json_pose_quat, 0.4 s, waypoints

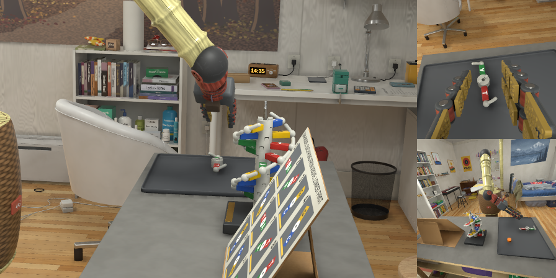R 632 312 162, 7 81 -58, 100 -9 -1, 44. Camera 696 -1428 527, -5 97 -24, 100 6 3
{"arm": {"position": [0.632, 0.312, 0.162], "rotation": [0.312, -0.659, -0.598, -0.333], "gripper": 0.044}}

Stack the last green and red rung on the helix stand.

{"arm": {"position": [0.626, 0.378, 0.084], "rotation": [0.325, -0.632, -0.626, -0.322]}}
